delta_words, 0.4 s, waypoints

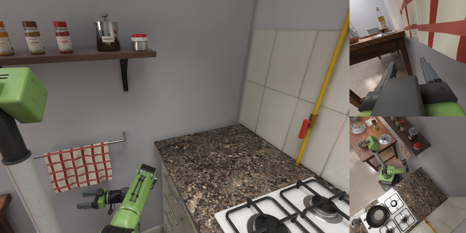R -483 817 696, -100 4 -9, -9 4 100, 66. Camera 1518, 0 43 90, 100 0 0

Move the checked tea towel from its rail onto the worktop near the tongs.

R left 6 up 10 away 27 tipaway 1 cw 1 tipleft 17 close 8
